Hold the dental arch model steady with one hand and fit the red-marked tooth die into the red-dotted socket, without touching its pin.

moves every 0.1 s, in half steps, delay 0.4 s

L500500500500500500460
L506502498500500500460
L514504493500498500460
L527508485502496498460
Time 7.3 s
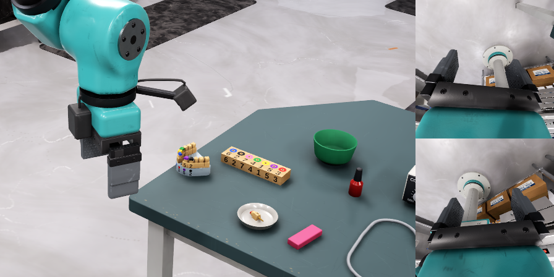C529 R477625445500600500545500411094 L438631604501600500546500411094

L541512478502496498465
L559518470504494498500
L573524463504492496500
L584532457504490496500
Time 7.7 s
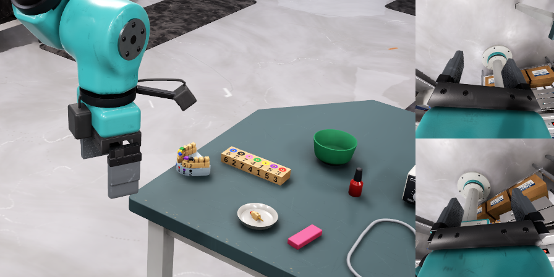C529 R477625445500600500545500411094 L439632603501600500546500411075

L588538456504490496500
L590542454504490496500
L588544456506490494500
L586548457506490494500
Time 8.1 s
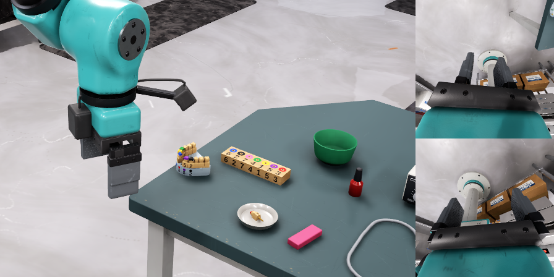C529 R477625445500600500545500411094 L454637595503600503551501414040

L584552457504490494500
L582554459502490494500
L581556461502490494500
L579560461504490494500
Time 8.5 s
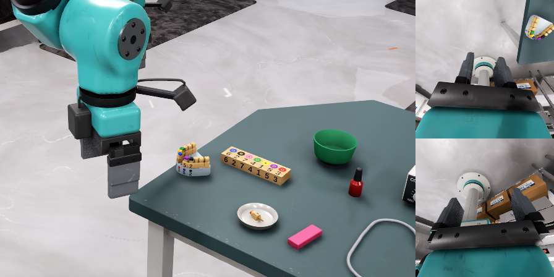C529 R477625445500600500545500411094 L471645586506600506557502418040

L577560461504492494500
L565554467502494496500
L551542476502494496500
L539532482502496496500
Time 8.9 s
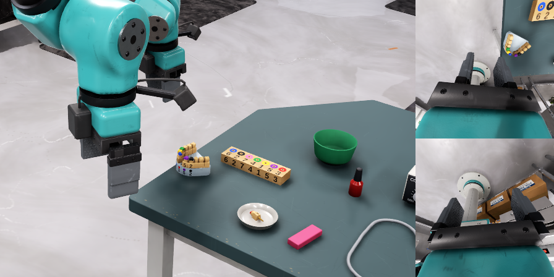C529 R477625445500600500545500411094 L492658576509599509564501423040

L524522489
L512512494500498498500
hold
hold
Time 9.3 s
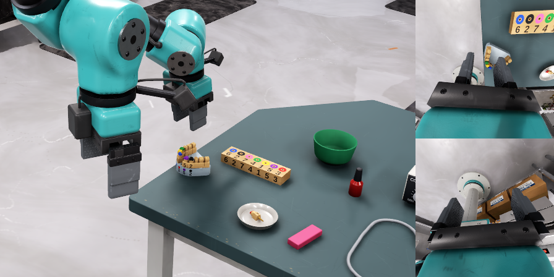C529 R477625445500600500545500411094 L505669569512599511568500427040

hold
L500506502500500500494
L500514504
L500526506500500500494
L500534506500500500494
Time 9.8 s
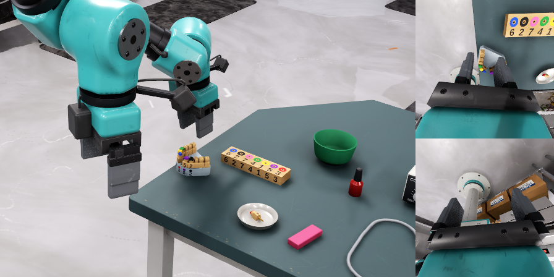C529 R477625445500600500545500411094 L507671568513599512569500427040

L500536504
L500534502500500500496
L500528500
L500520500
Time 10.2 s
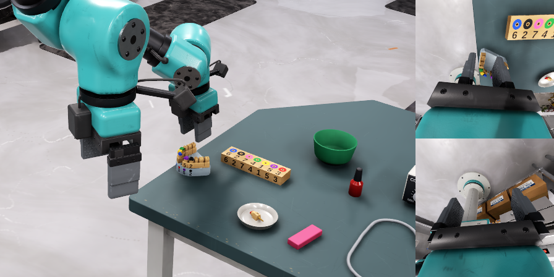C529 R477625445500600500545500411094 L507676569513599511569500427029

L500514500
L500508500500500500494
hold
L500500500500500500494
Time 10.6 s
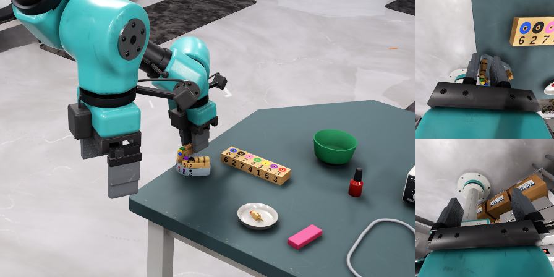C529 R477625445500600500545500411094 L507682569512599511569500427024

hold
L500500500500500500496
hold
hold
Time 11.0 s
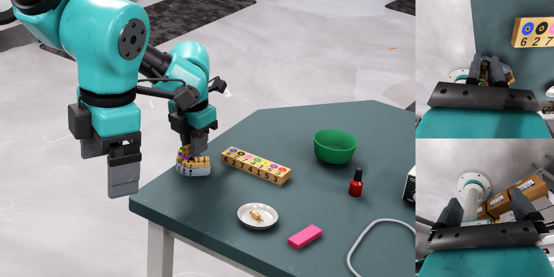C529 R477625445500600500545500411094 L507684569513599511569500427014

L500500498500504500500
L500500494500510500497
L498500488500516500504
L497500482500522500500
L497500480500526500500
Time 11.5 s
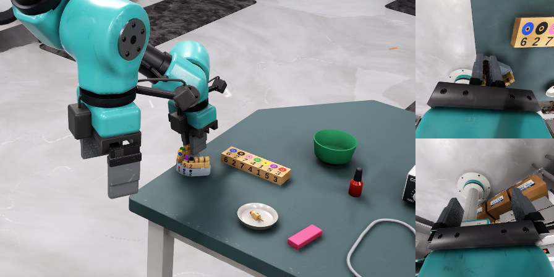C529 R477625445500600500545500411094 L507684569513599511569500427011

R502500502500500500494 L497500480500528500500
R506502508500494500500 L497500478500528500500
R515506515498488500494 L497500478500526500500
R527512529496480498494 L497500480500526500500
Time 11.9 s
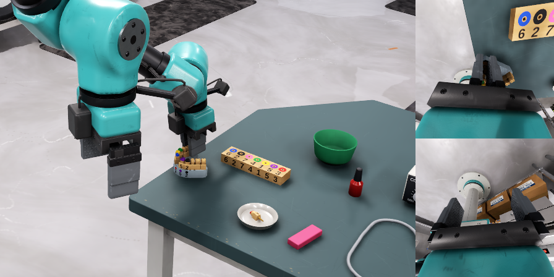C529 R477625445500600500545500411094 L507684567514599510562500421011

R540518542496470498500 L497500480500524500500
R552524556496460498494 L497500486500518500500
R563530568494452496500 L498500490500512500519
R567536573492448496494
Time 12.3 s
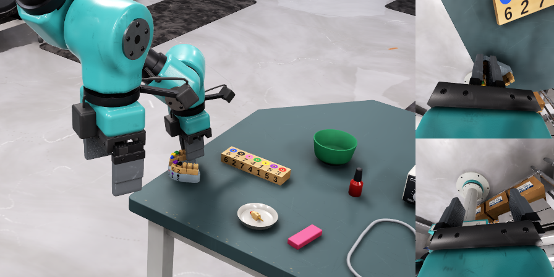C529 R478625447500600500549500413088 L507684562516598507542500409010

R569540573492450498500
R569544571492450498494
R567548569492450498500
R565550570492452500494
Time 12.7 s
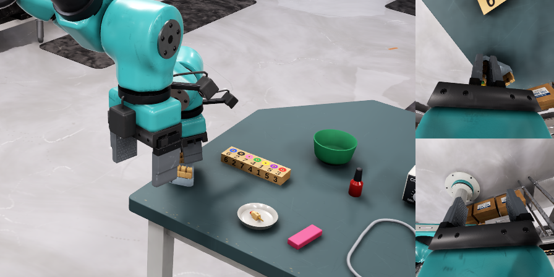C529 R489630458502600496572496431076 L506684559516598505528500404016

R565552570492452500500
R563556568492454500494 L500494500
R563560568492454502500 L500486500
R563560566492456502494 L498474498
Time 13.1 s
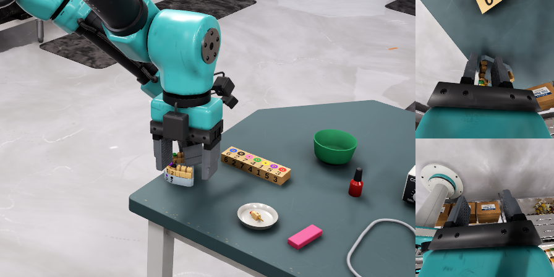C529 R503638472505600492591492460064 L506684558517598505528500404029

R561562566492458502500 L496464496
R556562560492460502494 L486460493
R552560556492462502500 L478462489
R546554550494468502494 L469462483
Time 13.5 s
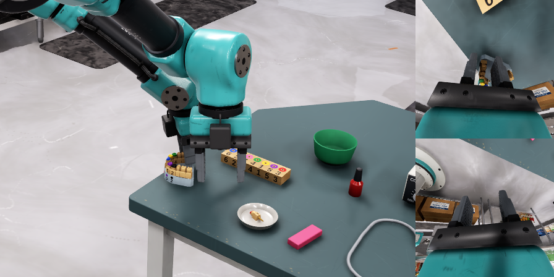C529 R517650487507599487600493495052 L506683559517598505528500404029

R540546540494474502500 L461466482
R531534531496480502496 L467472483
R519522519498488500500 L478482489
R510510510500494500500 L490492494
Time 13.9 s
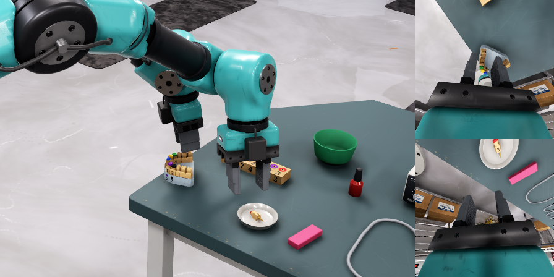C529 R532666502508598483595497531040 L503674557517598505528500404029

R502504504500498500500 L496498498
hold
hold
R502508500496496498494
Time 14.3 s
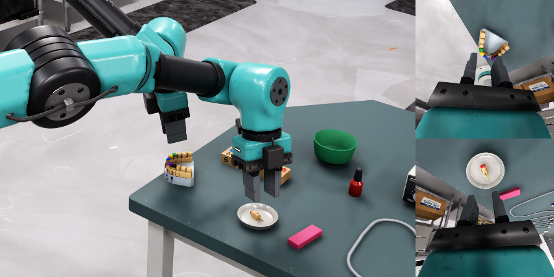C529 R538673509509598482589500545030 L496668553517598505528500404029

R502518502492492494500
R502530504488488492494
R504538506486484491500
R502542504488486492500
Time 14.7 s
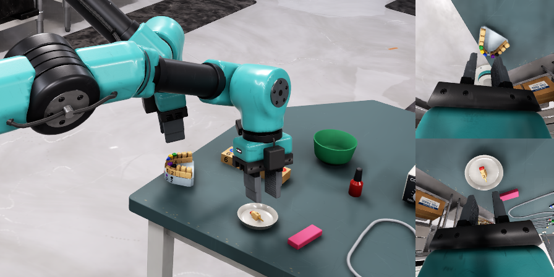C529 R538674509509598482589500546030 L496667553517598505528500404029

R502536502494492494500
R502528500
R500518500
R500508502
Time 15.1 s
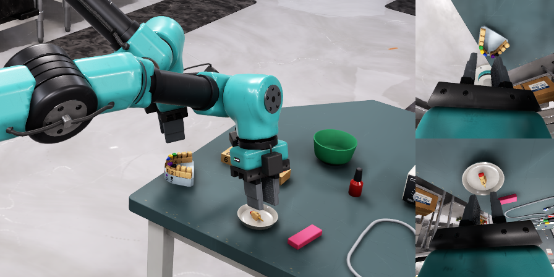C529 R539680510516595474584500554024 L496668553517598505528500404029

R500504502500500500494
hold
hold
R500500500500500500494
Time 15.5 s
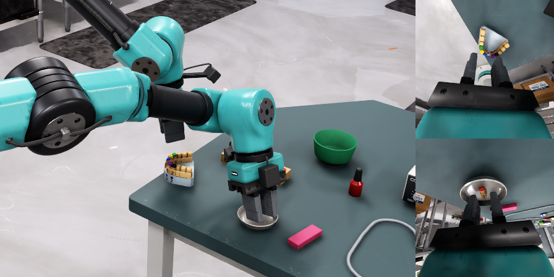C529 R539686510519594472582500557024 L496668553517598505528500404029

hold
R500500500500500500496
hold
R500500500500500500497
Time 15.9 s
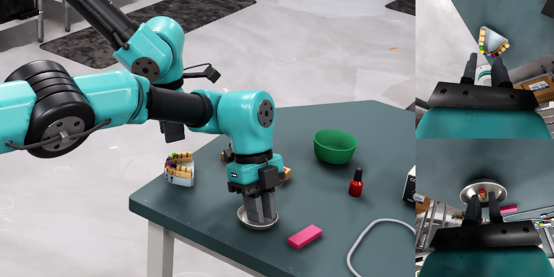C529 R539687510519594472582500557018 L496668553517598505528500404029

R500498500500500500497
R500494500500500500497
R500488500500500500497
R496478498500498504497
R492466498502496510497
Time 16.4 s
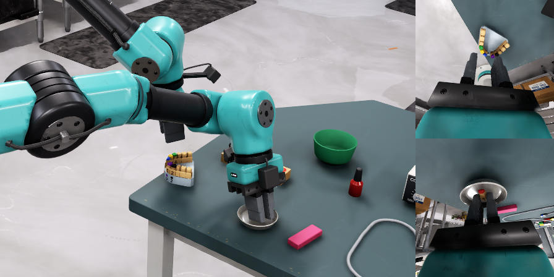C529 R539687510519594472582500557011 L496668553517598505528500404029

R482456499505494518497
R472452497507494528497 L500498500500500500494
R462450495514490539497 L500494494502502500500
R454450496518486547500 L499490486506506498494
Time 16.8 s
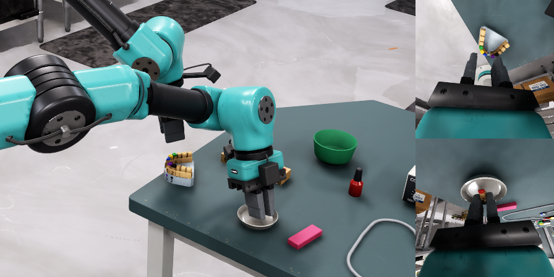C529 R539684510518594472582501557011 L496668553517598505528500404029

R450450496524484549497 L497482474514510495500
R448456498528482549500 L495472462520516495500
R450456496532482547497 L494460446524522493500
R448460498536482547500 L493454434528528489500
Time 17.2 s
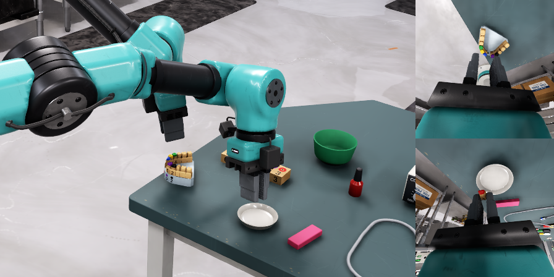C529 R533674510500598480577513563011 L496667553517598506528501404023

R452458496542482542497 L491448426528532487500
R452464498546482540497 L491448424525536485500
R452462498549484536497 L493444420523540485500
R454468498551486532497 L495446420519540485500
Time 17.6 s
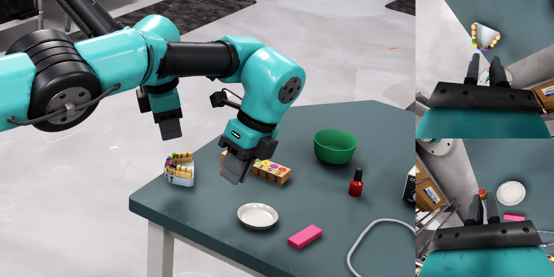C529 R522664510467595498561523576011 L495661544522596517516513402022

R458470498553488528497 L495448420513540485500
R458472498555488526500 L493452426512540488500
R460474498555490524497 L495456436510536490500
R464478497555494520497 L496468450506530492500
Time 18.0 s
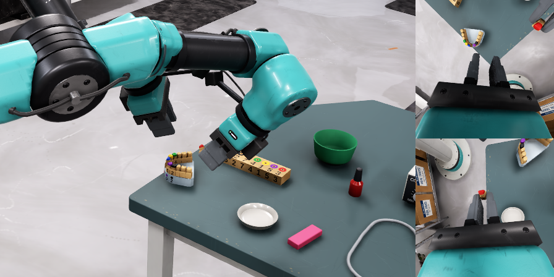C529 R513656510443580518546513588011 L493651529536589527496531405022

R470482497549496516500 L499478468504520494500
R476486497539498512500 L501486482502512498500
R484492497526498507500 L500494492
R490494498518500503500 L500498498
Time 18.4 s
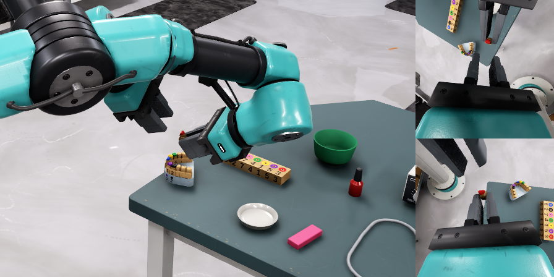C529 R502649510426552542537480591011 L491638510554581523470544415022

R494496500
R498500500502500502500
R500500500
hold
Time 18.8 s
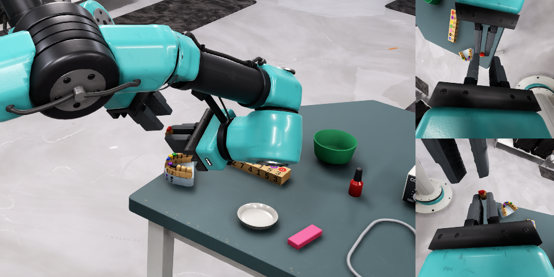C529 R496645509421531553538457582011 L491635505558580518462546420022

L500500500500500500496
L502502502500498502500
L502506506502496504500
L504510510504494508500
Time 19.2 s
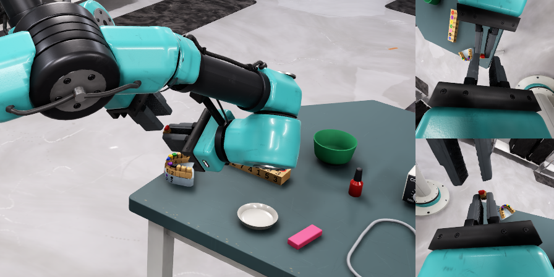C529 R496645509421529554538454580011 L491635505558580518462546420022

L505514514504492512500
L504516512504494512500
L502516510504496510500
L500512508
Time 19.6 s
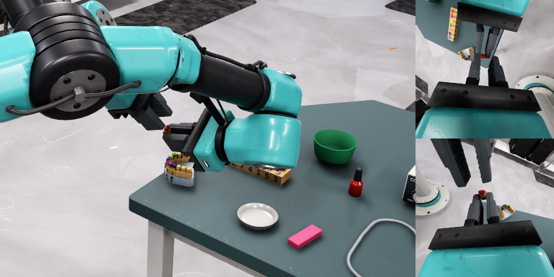C529 R496645509421529554538454580011 L491635506556580520463546419018

L500510506
L500506504
hold
L500502500
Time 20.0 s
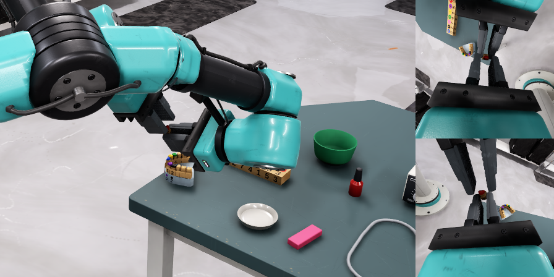C529 R496645509421529554538454580011 L492639509549584524462545419018

L500502500500498500492
L500500500
L500498500500500500493
L500498502500500500496
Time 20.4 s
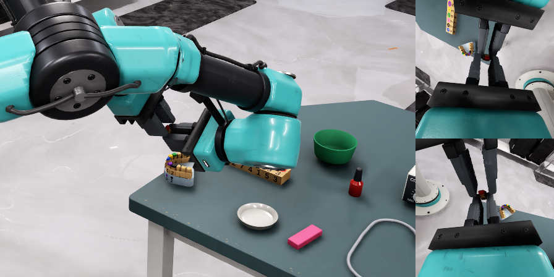C529 R496645509421529554538454580011 L492640510548584525463545419018

hold
hold
L500500500500500500496
hold
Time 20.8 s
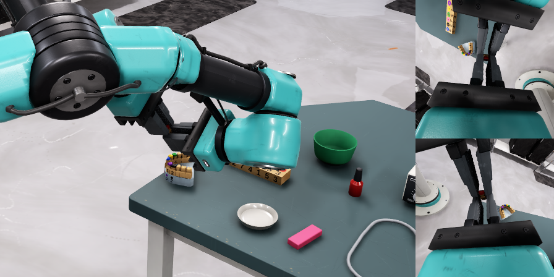C529 R496645509421528554538454580011 L492640509548584525463545419009

hold
R500500500500500500516
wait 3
L500500500
hold
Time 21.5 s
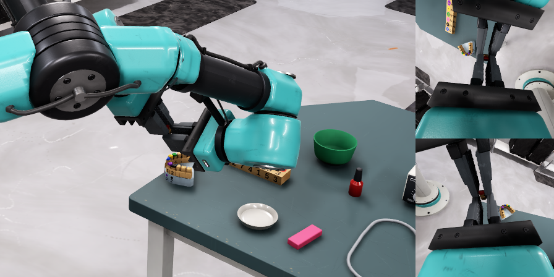C529 R496645509421528554538455580017 L492640510548584525463545419008

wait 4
R502502498
R506502498 L498498500
R508504500500500498500 L496500504500498498500
R512508502496498496500 L492502510498496496500
R516514509488498494500 L493510522492492494500
R517520519480500489500 L495520538488486488500
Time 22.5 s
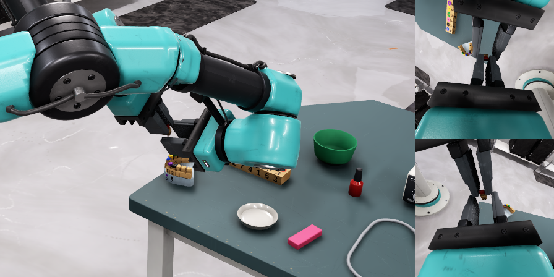C529 R496645509421528554538454580027 L492640510548584525463545419008

R513528530471500483500 L498534556481478483500
R510532540465498477500 L501544568475472481500
R510540548459498472500 L503556576471470481500
R510544552459500466500 L503562578469470481500
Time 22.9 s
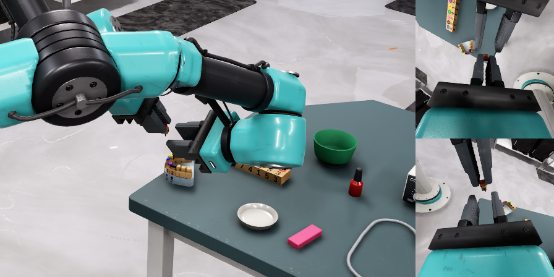C529 R499647510421533552536457583027 L491641512549584525467544416008

R510548554460502462500 L503564576469472483500
R512550558462502457500 L503568574469472487500
R512552558466502455500 L503564564474476491500
R514554557470504451500 L502556554478480493500
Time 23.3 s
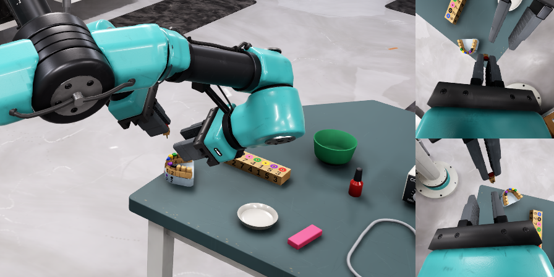C529 R501654518428557539530475592027 L491651526555581521490531406008

R514550553476504453500 L502540540482484495500
R512544546482502461500 L501528526488490498500
R509534536487500468500 L501516514494494500500
R507524526493500478500 L500506506
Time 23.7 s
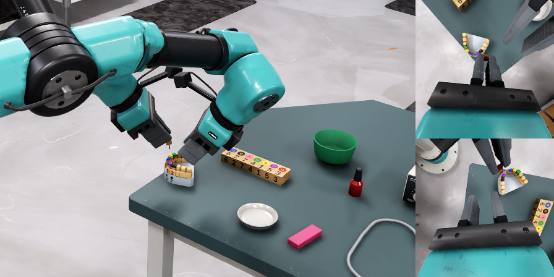C529 R504665530450585520527493596027 L492665542559579516513510401008

R505512514498500488500
R502506506498500494500
hold
hold
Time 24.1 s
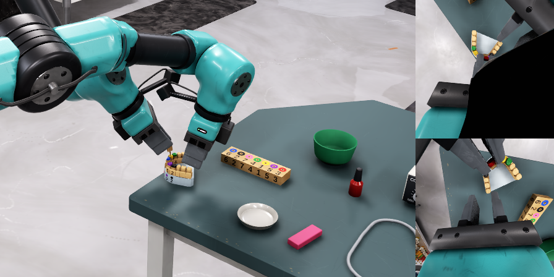C529 R507675540478597506527500596027 L492672549559579513521500402008

hold
R498506498502500500495 L498502500
R496514496 L498506498
R496524496 L496510498500498500500
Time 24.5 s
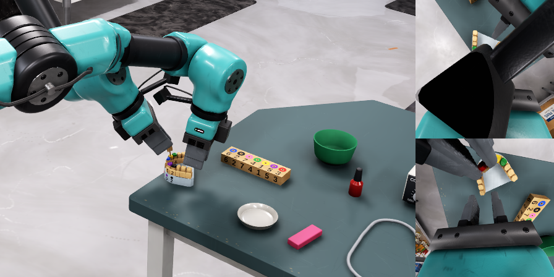C529 R507676542483598505528500596027 L492672549559579513522500402008

R496530498 L496514498
R498528498 L496514500502498500500
R500524500 L498512500
R500516500 L500512498
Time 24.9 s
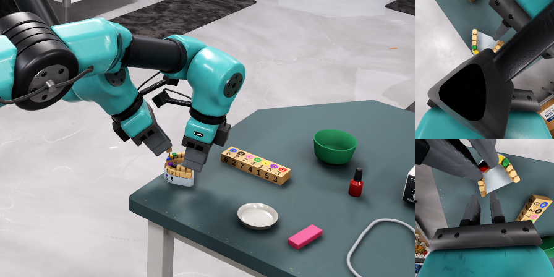C529 R507678541483598505528499596022 L491673549559579513522500402008

R500510500 L500512500
L500508500
L500504500
hold
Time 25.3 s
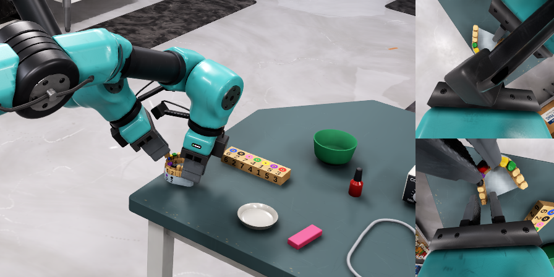C529 R507684541483598505528499596022 L491676548559579515523501403008

R500500500500502500494
hold
R500500500500500500494
hold
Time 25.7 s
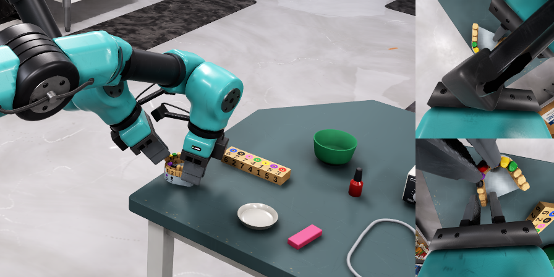C529 R507685541483598505528499596022 L491677548559579515523501403008

R500500500500500500496
hold
hold
hold
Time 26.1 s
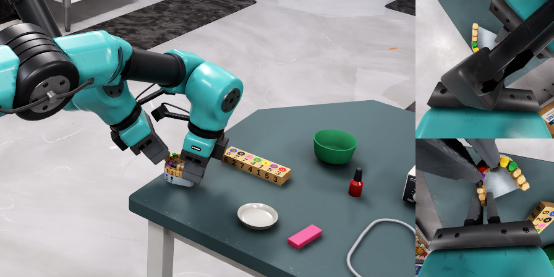C529 R507685541483598506528499596012 L491677548559579515523501403008

L500504500
L502506500
L502508500
L500508500
L500510500
L500508500
